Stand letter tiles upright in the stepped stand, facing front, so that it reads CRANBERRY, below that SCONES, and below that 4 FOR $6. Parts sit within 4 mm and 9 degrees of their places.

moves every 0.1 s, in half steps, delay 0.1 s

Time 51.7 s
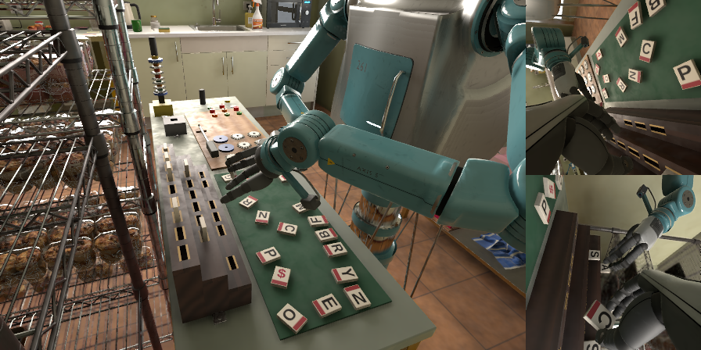C532 R486589398409540491487452413028t514524625i521567625m504567626e522567494 L490586362426568498477472407038t515480625i522427626m504427625e577540303

R490492436514488525500e483498446 L543526434492516467500
R488494435514488525500e485496447 L542528432494514468500
R487496437514488525500 L539530433495514466500
R486496439515488523500 L538532434493514465500
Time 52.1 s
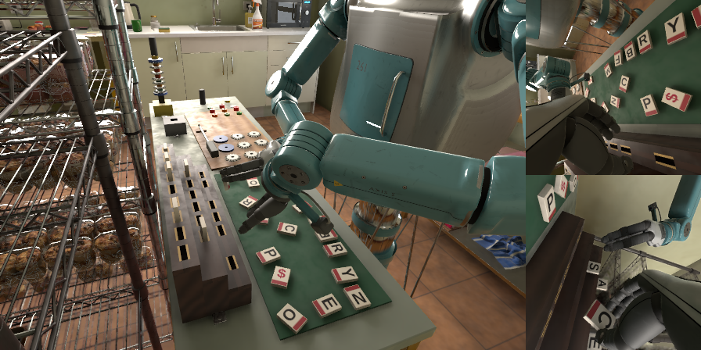C532 R483586384403522487503460408028t514524625i521567625m504567626e519566482 L500592348444583502460475412038t515480625i522427626m504427625e578536301

R486498443517490524500 L537534438493514465500
R485500447517490524500 L533534440492514467500
R485502452517488524500 L529534443494516468500
R484504458518488523500 L526536450494516468500
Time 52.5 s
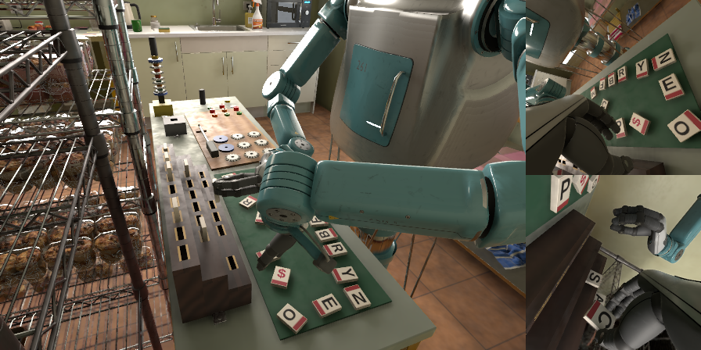C532 R480586371402504480518475405028t514524625i521567625m504567626e516564472 L509601333470595503443485419038t515480625i522427626m504427625e574535302

R483504462518488523500 L519536458492514467500
R484508469518488523500 L515536467493514465500
R484510478518490523500 L510534476494514468500
R485508486515490519500 L505528487496512473500
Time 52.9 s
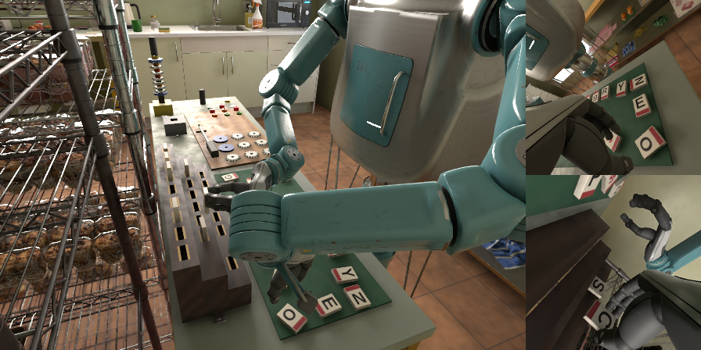C532 R477586364404492473528490405028t514524625i521567625m504567626e514561466 L513608326491600502434496425038t515480625i522427626m504427625e563537310

R488508494511492513500 L501520494494510481500
L499510497497504489500
hold
R501500498500500500500
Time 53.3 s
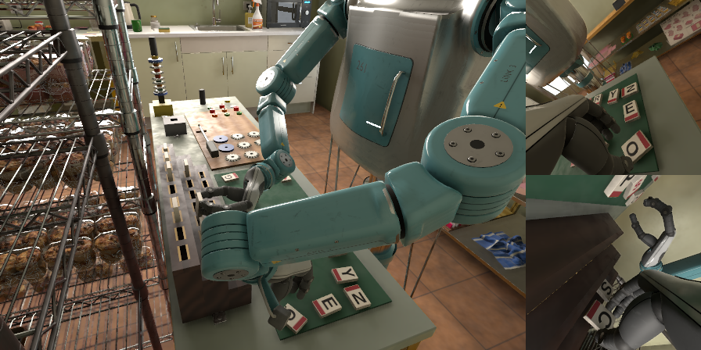C532 R475587363406486468533499405028t514524625i521567625m504567626e513560466 L514611325504600500430503429038t515480625i522427626m504427625e557538315

hold
hold
R502510501497500505500 L500516500
R502518501494498511500 L501528498
